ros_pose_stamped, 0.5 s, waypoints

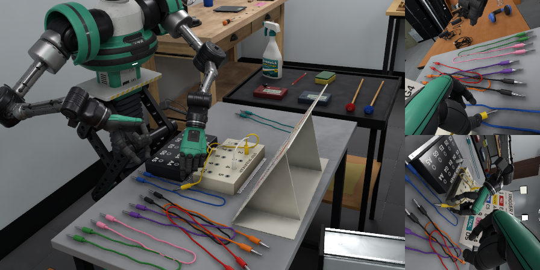R 458 -349 988, 57 -4 -82, 8 100 0, 8, tips 15 30 124, 16 63 125, 6 44 74, -10 40 66, -21 39 60. L 469 -210 868, -17 -13 -98, -60 80 -1, 9, tips 15 -30 124, 16 -65 126, 6 -43 74, -9 -40 66, -21 -40 59. Base. Camera 1230 -990 1550, -58 67 -46, 78 63 -7
right_pose: {position: {x: 0.4575, y: -0.3495, z: 0.9881}, orientation: {x: 0.040, y: 0.954, z: -0.011, w: 0.297}}
right_gripper: {position: 0.0083}
right_thumb: {thumb_x: 0.0149, thumb_y: 0.0301, thumb_z: 0.1244}
right_index: {index_x: 0.0157, index_y: 0.0630, index_z: 0.1251}
right_middle: {middle_x: 0.0063, middle_y: 0.0437, middle_z: 0.0742}
right_ring: {ring_x: -0.0101, ring_y: 0.0400, ring_z: 0.0662}
right_little: {little_x: -0.0213, little_y: 0.0390, little_z: 0.0599}
left_pose: {position: {x: 0.4694, y: -0.2100, z: 0.8676}, orientation: {x: 0.314, y: -0.943, z: 0.037, w: 0.101}}
left_gripper: {position: 0.0086}
left_thumb: {thumb_x: 0.0149, thumb_y: -0.0305, thumb_z: 0.1242}
left_index: {index_x: 0.0155, index_y: -0.0647, index_z: 0.1261}
left_middle: {middle_x: 0.0064, middle_y: -0.0434, middle_z: 0.0744}
left_ring: {ring_x: -0.0094, ring_y: -0.0399, ring_z: 0.0660}
left_little: {little_x: -0.0209, little_y: -0.0395, little_z: 0.0593}
base: {forward: 0.0000, left: 0.0000, turn_left: 0.000}

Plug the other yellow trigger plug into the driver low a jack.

right_pose: {position: {x: 0.4573, y: -0.3492, z: 0.9877}, orientation: {x: 0.040, y: 0.954, z: -0.011, w: 0.297}}
right_gripper: {position: 0.0081}
right_thumb: {thumb_x: 0.0152, thumb_y: 0.0312, thumb_z: 0.1234}
right_index: {index_x: 0.0155, index_y: 0.0635, index_z: 0.1251}
right_middle: {middle_x: 0.0064, middle_y: 0.0431, middle_z: 0.0745}
right_ring: {ring_x: -0.0104, ring_y: 0.0402, ring_z: 0.0656}
right_little: {little_x: -0.0210, little_y: 0.0395, little_z: 0.0593}
left_pose: {position: {x: 0.4700, y: -0.2091, z: 0.8450}, orientation: {x: 0.313, y: -0.944, z: 0.037, w: 0.100}}
left_gripper: {position: 0.0098}
left_thumb: {thumb_x: 0.0148, thumb_y: -0.0304, thumb_z: 0.1249}
left_index: {index_x: 0.0154, index_y: -0.0645, index_z: 0.1260}
left_middle: {middle_x: 0.0064, middle_y: -0.0435, middle_z: 0.0735}
left_ring: {ring_x: -0.0095, ring_y: -0.0395, ring_z: 0.0659}
left_little: {little_x: -0.0207, little_y: -0.0395, little_z: 0.0594}
base: {forward: -0.0002, left: 0.0010, turn_left: 0.000}
